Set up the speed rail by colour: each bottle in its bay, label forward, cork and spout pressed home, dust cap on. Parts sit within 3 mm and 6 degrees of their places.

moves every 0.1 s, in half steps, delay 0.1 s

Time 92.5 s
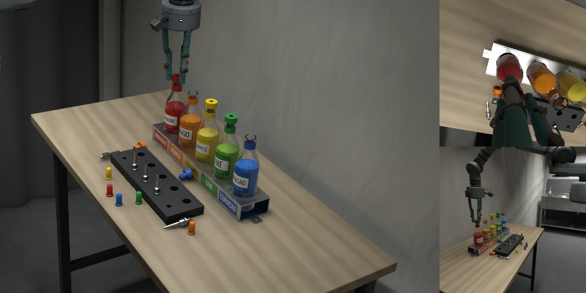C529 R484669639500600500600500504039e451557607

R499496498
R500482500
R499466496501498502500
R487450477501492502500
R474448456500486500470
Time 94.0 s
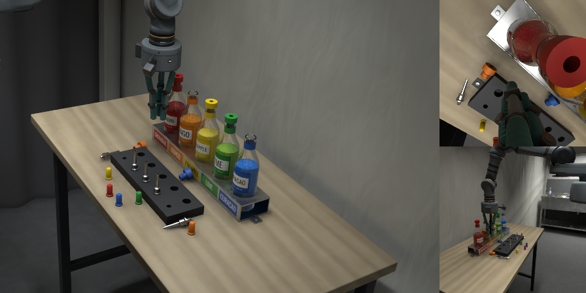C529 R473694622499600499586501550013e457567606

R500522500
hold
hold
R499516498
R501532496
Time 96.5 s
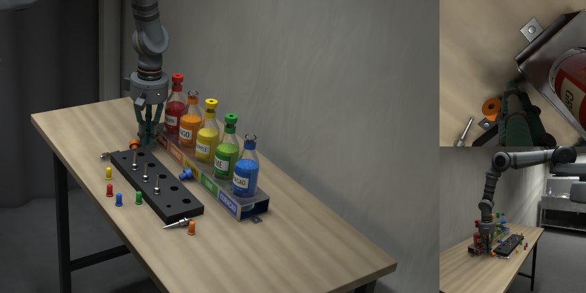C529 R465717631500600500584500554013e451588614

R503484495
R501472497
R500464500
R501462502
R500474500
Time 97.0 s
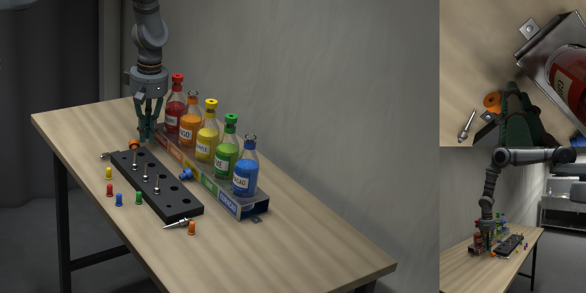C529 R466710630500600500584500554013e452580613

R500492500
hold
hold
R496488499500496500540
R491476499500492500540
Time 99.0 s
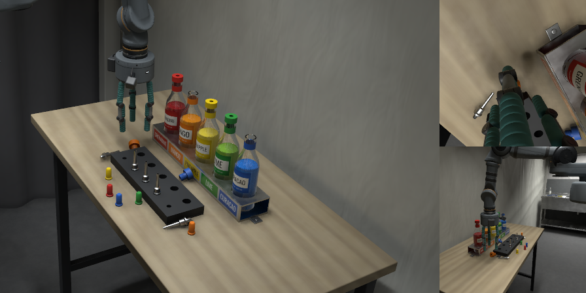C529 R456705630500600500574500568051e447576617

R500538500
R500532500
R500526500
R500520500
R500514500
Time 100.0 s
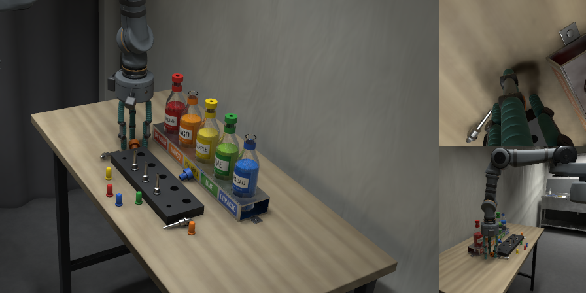C529 R456716630500600500574500568050e447586617

R500500500500500500474
hold
hold
hold
hold
hold
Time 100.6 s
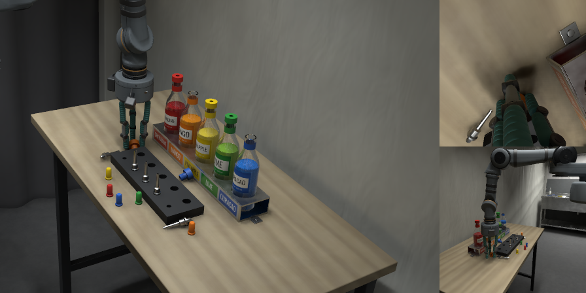C529 R456716630500600500574500568033e447586617

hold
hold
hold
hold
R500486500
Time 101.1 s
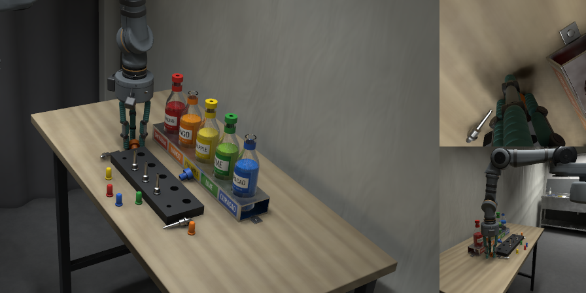C529 R456716630500600500574500568032e447586617

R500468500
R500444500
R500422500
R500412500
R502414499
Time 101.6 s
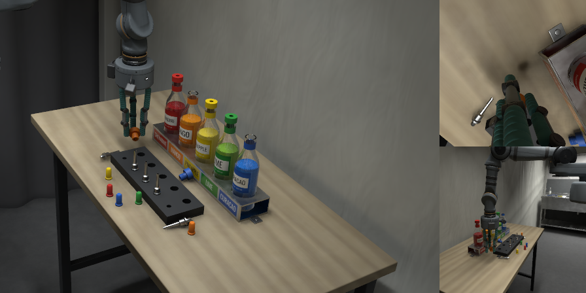C529 R456702630501600501574499568034e447569616

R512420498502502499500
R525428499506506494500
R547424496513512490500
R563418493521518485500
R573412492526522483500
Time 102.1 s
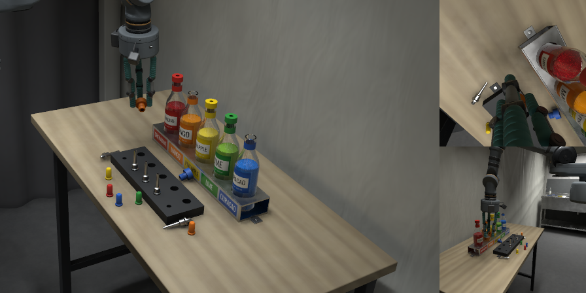C529 R464680630507599508578489562033e447549605

R573408492528522483500
R570406491531522484500
R567408492533522484500
R560414492537522484500e494470395
R555426493538520486500
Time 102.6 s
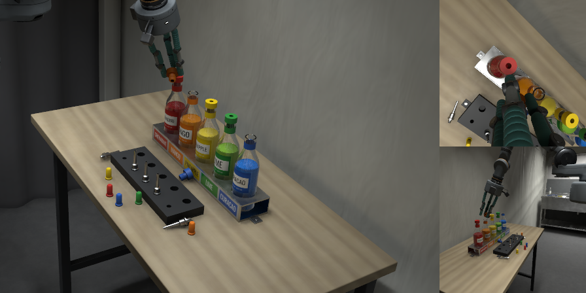C529 R484654627528590533585461537032e447534579

R546442492541518489500
R538458494543518491500
R530474495544516493500
R521486493544514495500
R514498491547512496500
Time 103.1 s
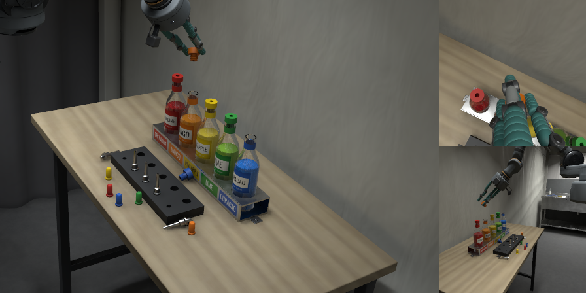C529 R494642625543569558584446502032e450537565

R510510491547510496500
R503526489545508496500
R498540488546508498500
R495546489537506499500
R495548489527504498500
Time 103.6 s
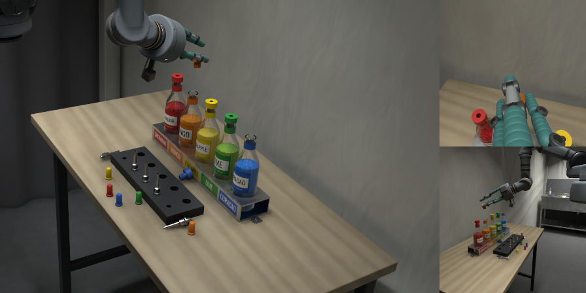C529 R496649622551539577582450471032e457564564

R496540493516502497500
R497526497
R499512498
hold
hold
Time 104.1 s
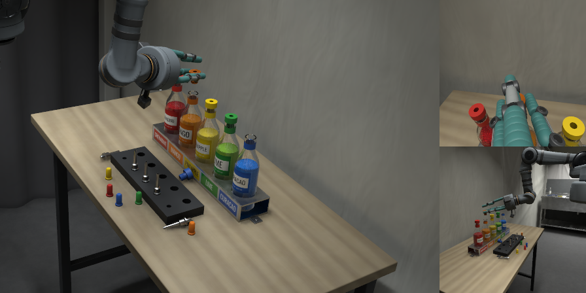C529 R495656621552530580581452465032e458575563

R499516503501500502500
R499532504
R501530502503500501500
R500524500
R499522498
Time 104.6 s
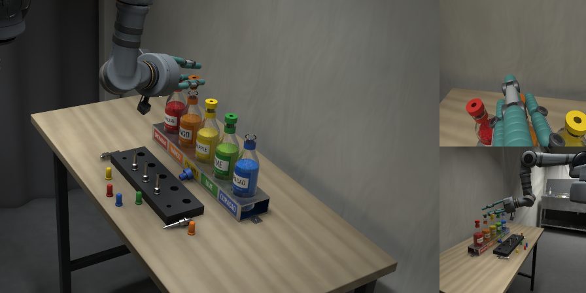C529 R495662621552530580581453465032e459581564

R498522501
R500522500
R500520500
hold
R500502500
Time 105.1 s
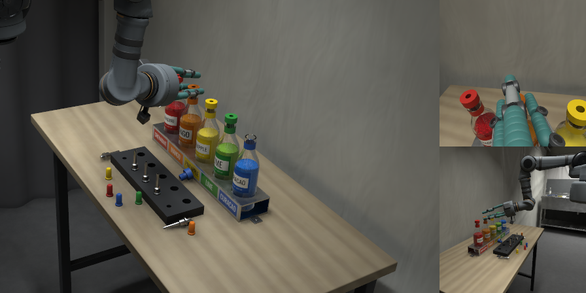C529 R495667621552530580581453465032e459586564

R500502500498500501500
hold
hold
R500508500
R500514500
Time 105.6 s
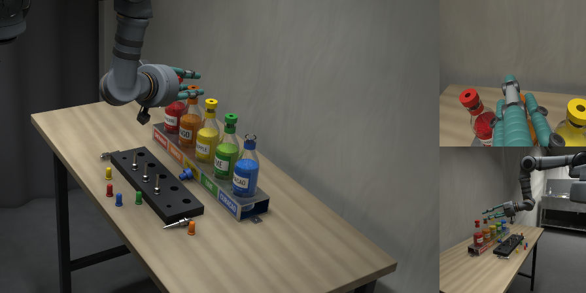C529 R495667621552530580581453465032e459586564

R499520498
R500524500
R500524500
R500524500
hold
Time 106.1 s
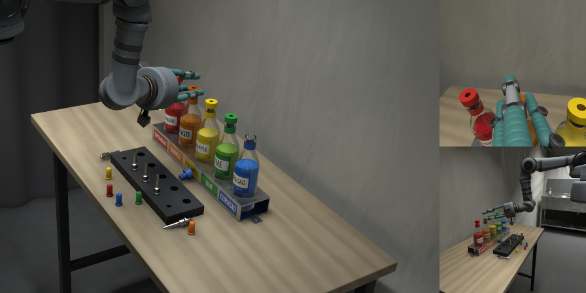C529 R495668621552528581581453464032e459589564

hold
R500512500
R500504500495500504519
R500500500
hold
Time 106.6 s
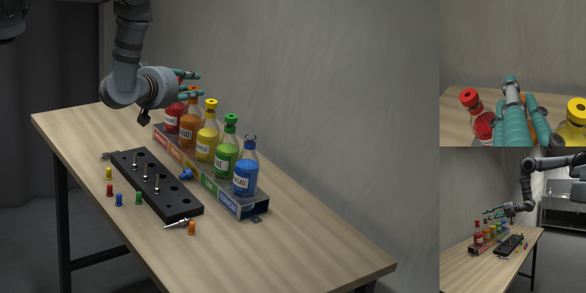C529 R495668621552530580581453465036e459587564

hold
hold
hold
hold
R500490500
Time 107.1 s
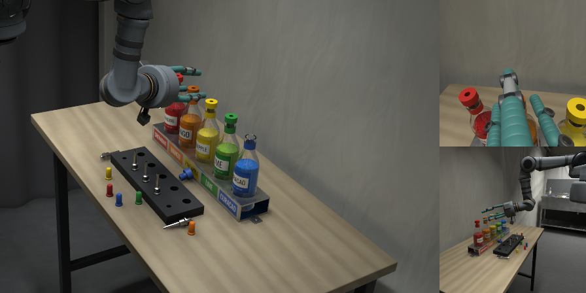C529 R495668621552531580581453465052e459586564

R500476500
R501460502
R501448502497500499500
R500440506491496492500
R494446508484490490500
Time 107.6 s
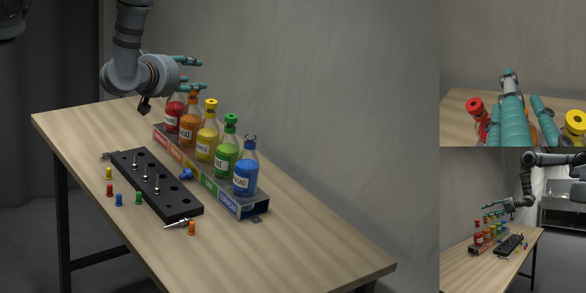C529 R495658621552532580581452467051e458574564

R481496493466486504500
R466546473447484519462
R448576447435480527500
R433584420428480531500
R436574394428484531500
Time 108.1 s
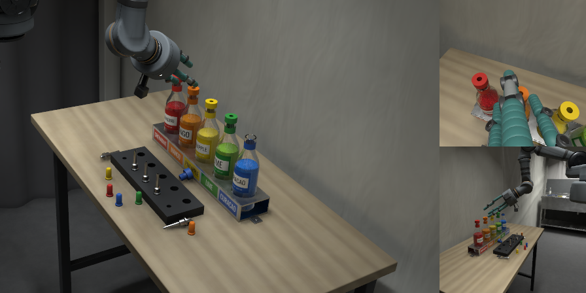C529 R485665613533569564589455502039e460553565

R444558379432492530500
R445544370435498533500
R444528373439504534500
R453512404454504527500
R461502435469504520500
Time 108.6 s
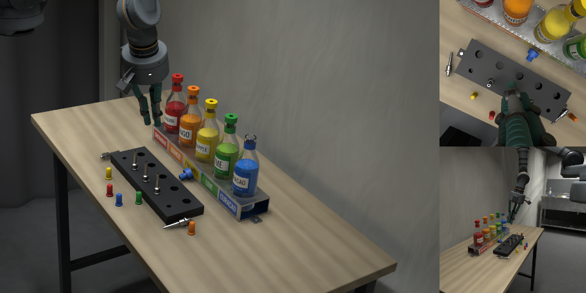C529 R470676581506599515597491524013e461544566

R465498448474504517500
R468498451476504516500
R472498456478502515500
R483498480485494513500
R495500497490486509500
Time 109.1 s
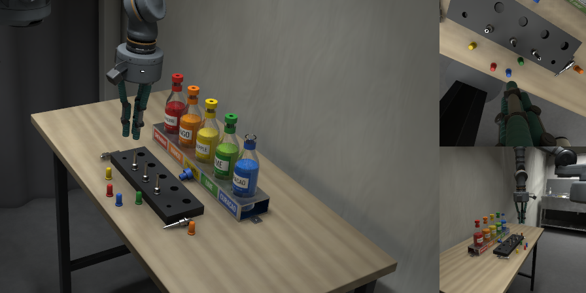C529 R461675567491599493597511522013e466543571

R499500504492484507500
R502498506494484506500
R515504521499476504500
R543526556510458497500
R565548589516440491500
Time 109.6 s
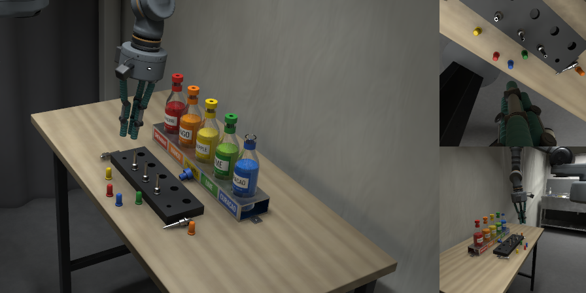C529 R463676571487598488590517541013e466546578

R578564601519430488500
R580570596519432486500
R576568581516444485500
R561556563512458486500
R539538538508476491500
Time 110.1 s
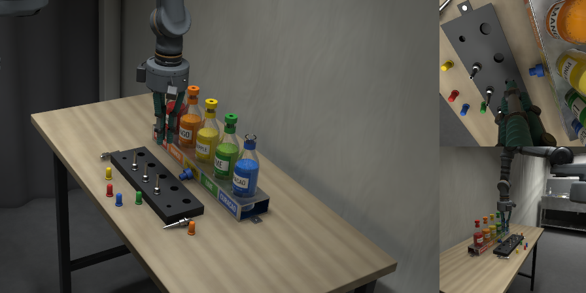C529 R482694596501600499553500585014e469564588

R521522519505488494500
R508510506503496497500
hold
hold
R503516501
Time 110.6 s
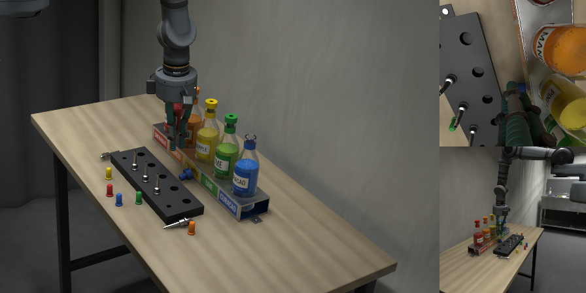C529 R486698600504600502546496589014e470568588

R503532503
R501538502
R500538500
R500542500
R500542500
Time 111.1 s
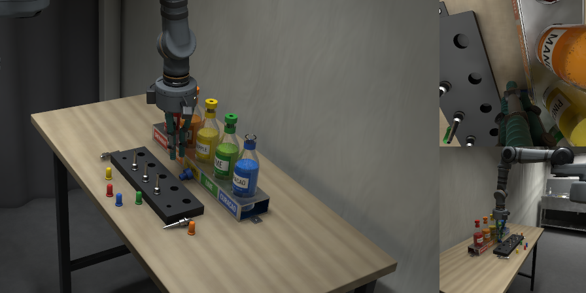C529 R487707600504600502546496589013e471578589

R500536500
R500530500
R500524500
R502516499
R505508494
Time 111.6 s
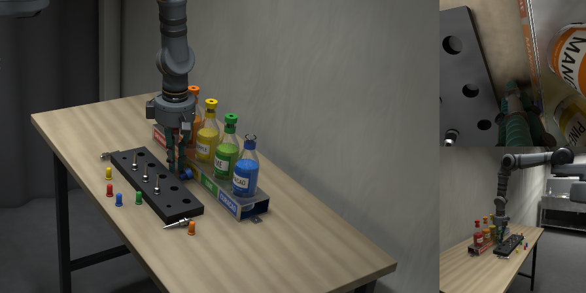C529 R486716600504600502546496589013e471586589

R508504487
R511500482
R512500479
R516500476
R516500472
